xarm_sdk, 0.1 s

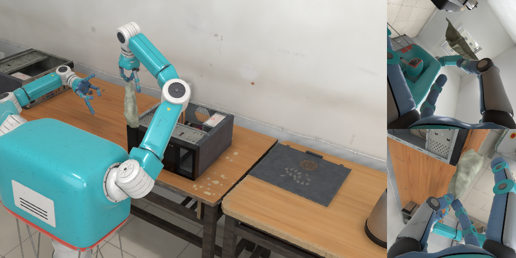R 437 49 417, 24 23 -94, -89 44 -12, 0, tips 0 -4 124, 75 0 122, 0 8 125, -75 0 122. L 466 276 260, -14 -98 -14, 99 -14 0, 26, tips 0 20 123, 96 0 108, 0 -20 123, -96 0 108. Camera -761 -968 1137, 73 44 -52, 53 -85 3
right.set_servo_cartesian([437.0, 48.9, 417.1, -172.8, 18.2, -114.1])
right.set_gripper_position(0)
right.move_thumb(0.0, -4.1, 124.4)
right.move_index(75.1, 0.0, 121.8)
right.move_middle(0.0, 7.9, 125.1)
right.move_ring(-75.0, 0.0, 122.2)
left.set_servo_cartesian([466.1, 276.0, 259.8, -178.8, 81.8, 83.3])
left.set_gripper_position(174)
left.move_thumb(0.0, 19.6, 123.1)
left.move_index(96.2, 0.0, 108.3)
left.move_middle(0.0, -19.5, 123.2)
left.move_ring(-96.2, 0.0, 108.3)

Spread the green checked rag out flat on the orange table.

right.move_thumb(0.0, 6.5, 118.7)
right.move_index(75.7, 0.0, 122.1)
right.move_middle(0.0, -8.7, 115.5)
left.set_gripper_position(173)
left.move_index(96.2, 0.0, 108.2)
left.move_ring(-96.2, 0.0, 108.2)
